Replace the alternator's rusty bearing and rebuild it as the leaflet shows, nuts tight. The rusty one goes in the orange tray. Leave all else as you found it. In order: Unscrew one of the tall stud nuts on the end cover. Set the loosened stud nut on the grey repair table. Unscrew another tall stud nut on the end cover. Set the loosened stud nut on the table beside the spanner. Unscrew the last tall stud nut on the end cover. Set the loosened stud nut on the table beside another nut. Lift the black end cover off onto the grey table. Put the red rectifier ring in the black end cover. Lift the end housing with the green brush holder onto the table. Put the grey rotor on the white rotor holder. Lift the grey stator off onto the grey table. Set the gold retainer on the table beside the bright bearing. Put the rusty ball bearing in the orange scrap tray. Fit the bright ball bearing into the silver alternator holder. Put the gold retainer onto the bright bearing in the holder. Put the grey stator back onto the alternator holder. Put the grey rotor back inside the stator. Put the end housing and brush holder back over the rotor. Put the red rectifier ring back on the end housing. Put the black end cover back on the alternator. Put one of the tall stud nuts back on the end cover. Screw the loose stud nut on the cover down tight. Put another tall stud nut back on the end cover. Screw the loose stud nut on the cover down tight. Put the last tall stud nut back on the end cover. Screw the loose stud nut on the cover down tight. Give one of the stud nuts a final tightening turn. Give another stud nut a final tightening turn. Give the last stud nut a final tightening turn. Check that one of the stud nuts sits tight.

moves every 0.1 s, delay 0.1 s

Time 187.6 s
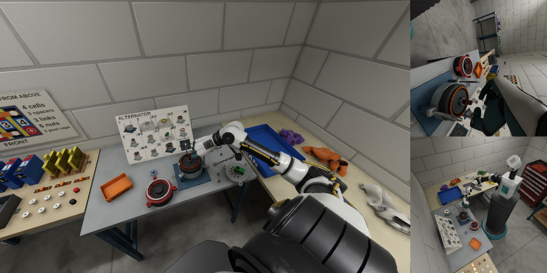C543 R490636369464575555416500445007t517530605i518562606m506543573r490540564l479539558e584604304 E463541

R484499505517502511500t500497501m500500502
R484500506517502510500r500500501
R484502507517503510500
R484505508517503510500
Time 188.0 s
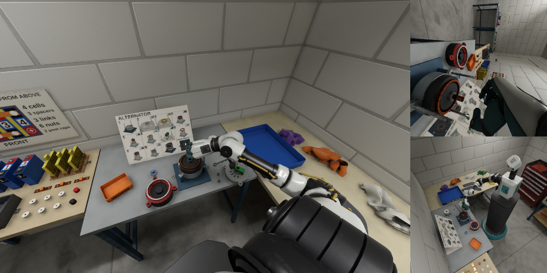C543 R483636372456554572415500448012t517527606i517566607m506543574r490540566l479539560e581613296 E463541

R484508508516503509500
R486513507516503509500
R488517506515503509500
R492518504512502507500
